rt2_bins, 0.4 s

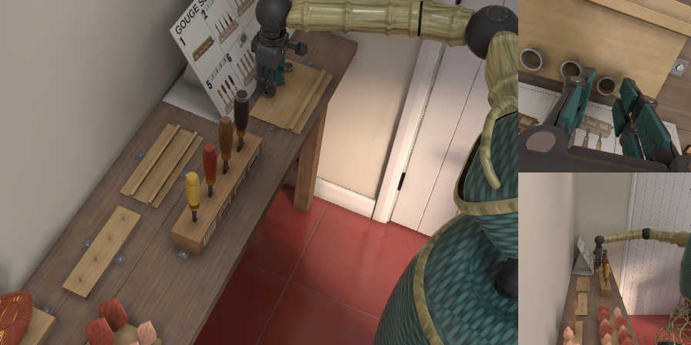R 858 -314 55, 0 0 -100, -37 93 0, 34. Base. Camera -61 630 1497, 41 -41 -81, -68 -74 3

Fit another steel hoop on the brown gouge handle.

0 128 130 110 128 127 130 178 128 128 128
